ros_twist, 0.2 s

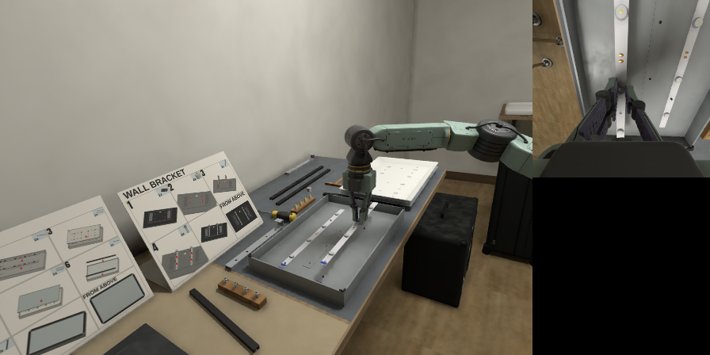R 589 513 82, 0 -1 -100, 70 72 -1, 12. Base. Camera -237 875 548, 94 -10 -34, -14 -99 -9

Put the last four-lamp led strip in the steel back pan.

twist: {linear: {x: -0.004, y: 0.013, z: -0.062}, angular: {x: 0.01, y: -0.02, z: -0.07}}
gripper: {position: 0.000}
cmd_vel: {linear: {x: 0.000, y: 0.000}, angular: {z: 0.00}}
